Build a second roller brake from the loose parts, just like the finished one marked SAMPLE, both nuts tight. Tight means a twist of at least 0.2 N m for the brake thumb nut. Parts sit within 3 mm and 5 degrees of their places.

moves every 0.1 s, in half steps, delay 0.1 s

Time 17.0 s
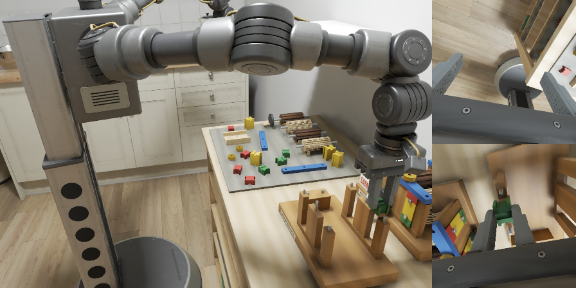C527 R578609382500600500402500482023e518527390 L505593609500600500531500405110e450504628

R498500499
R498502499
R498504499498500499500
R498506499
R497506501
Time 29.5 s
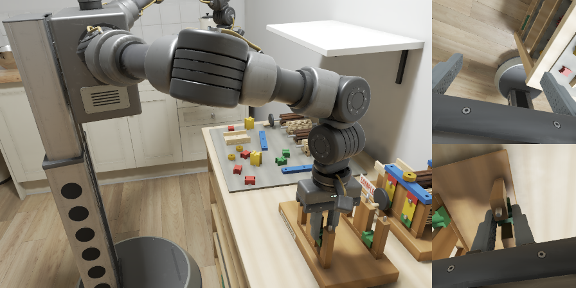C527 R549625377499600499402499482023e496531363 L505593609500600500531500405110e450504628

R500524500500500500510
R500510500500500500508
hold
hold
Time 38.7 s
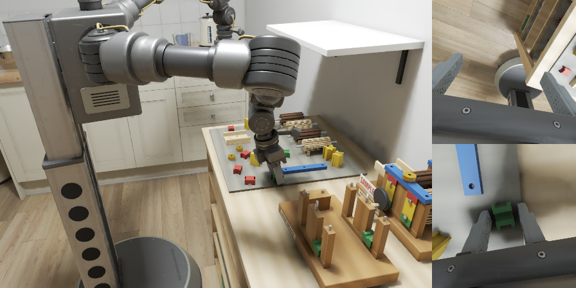C527 R540642458525597507527500404039e524541401 L505593609500600500531500405110e450505628

R500484500490500538500
R500486500490500533500
R500490500494500521500e508486529
hold
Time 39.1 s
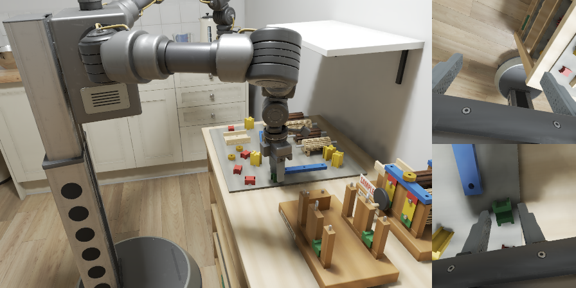C527 R539639458504600501527500404039e526538406 L505593609500600500531500405110e450505628

hold
hold
R500500500500500500500
R500502500
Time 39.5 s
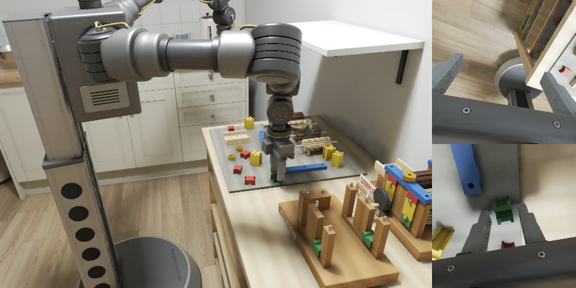C527 R539639458500600500527500404039e526537408 L505593609500600500531500405110e450504628

R502506501
R502508501500502500461
hold
hold
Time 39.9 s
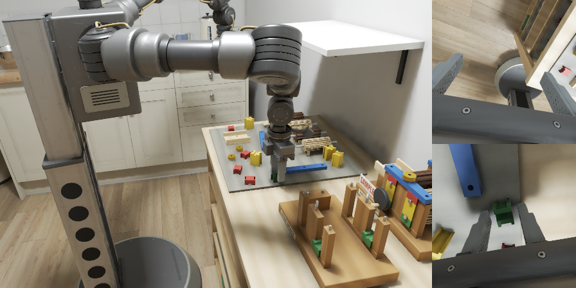C527 R540640458500600500526500404038e526537409 L505593609500600500531500405110e450504628

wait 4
R500502500
hold
hold
R498482499
R497460492500502500500
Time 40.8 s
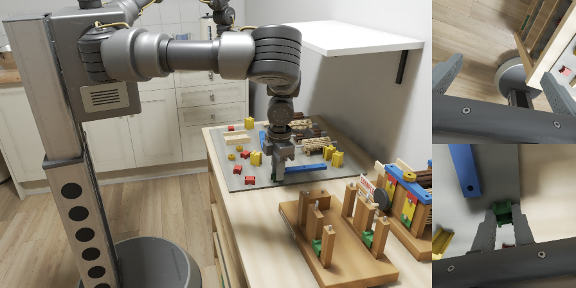C527 R540640458500600500526500403023e526538409 L505593609500600500531500405110e450504628

R491438464500522500500
R486426435500544500500
R489418410500560500500
R501416400499566502500e449456405
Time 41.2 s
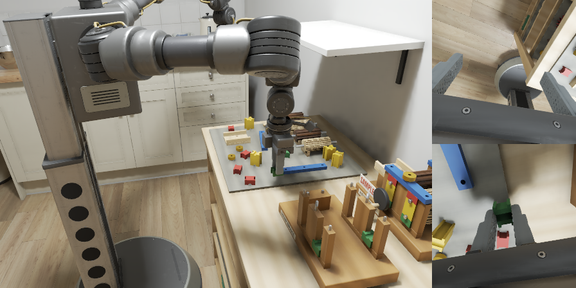C527 R538630452501600500513500401023e523532400 L505594609500600500531500405110e450504628

R519422395499570502500e446460415
R538428398499572502500e450466430
R556436401499576502500e459470448
R568444404499578502500e473468473
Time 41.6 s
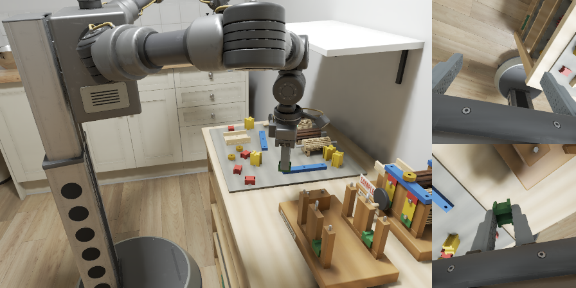C527 R543613429500600501461501408023e511523380 L505593609500600500531500405110e450504628

R580454408498578499500e486474488
R587462411498578499500
R592470419498578499500
R594480424498578499500
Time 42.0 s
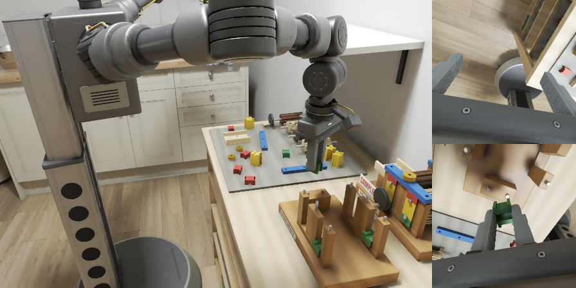C527 R556605414500600501424500436023e509519379 L505593609500600500531500405110e450504628

R585498437498568499500
R567518451498554499500
R540534473498532499500
R517540488
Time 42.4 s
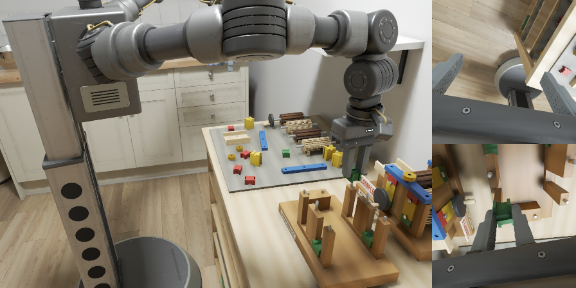C527 R572603401499600501403500477023e515521387 L505593609500600500531500405110e450504628

R503532499
R500520500
hold
hold
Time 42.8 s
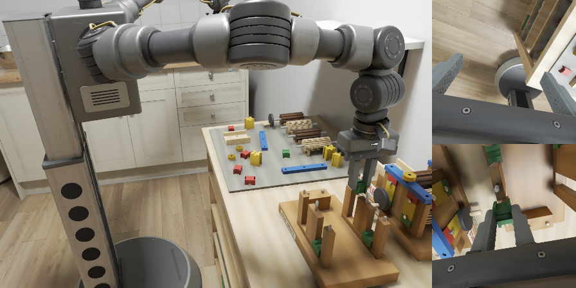C527 R574610399500600500402500483023e516525388 L505593609500600500531500405110e450504628

hold
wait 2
R500502500
R500506500
R500508500
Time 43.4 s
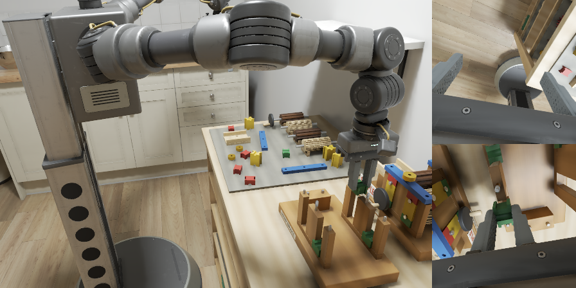C527 R574610399500600500402500482023e516525388 L505593609500600500531500405110e450504628

R500506500
R500506500
R500506500
R500506500
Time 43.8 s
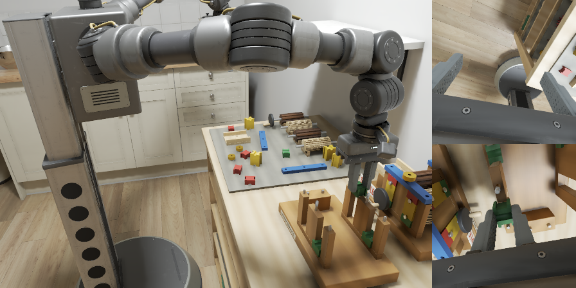C527 R574611399500600500402500482023e517526388 L505593609500600500531500405110e450504628

R500506500
hold
hold
hold
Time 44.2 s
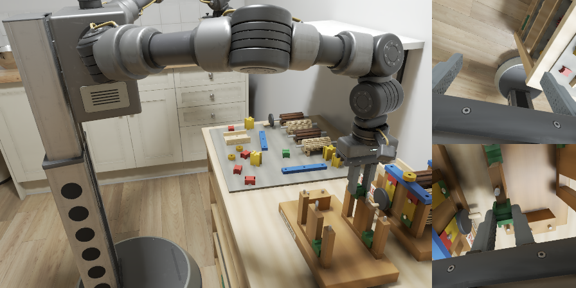C527 R574613399500600500402500482023e517527388 L505593609500600500531500405110e450504628

R500520500
R500540500
R500556500
R500560500
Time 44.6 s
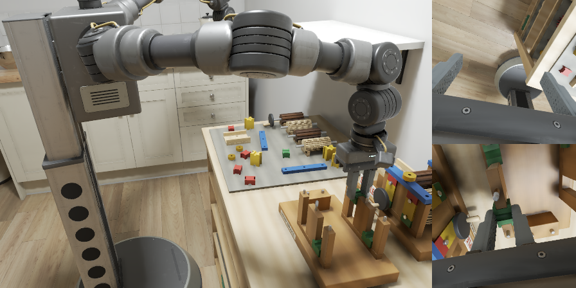C527 R574618399500600500402500482023e517529389 L505593609500600500531500405110e450504628

R500560500
R500556500e504526509
R500540500
R500526500500500500510
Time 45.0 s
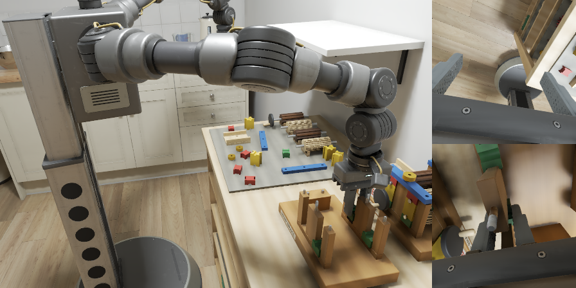C527 R574629399499600500402500482023e518535390 L505593609500600500531500405110e450504628

R500512500500500500508
R500504500
hold
hold
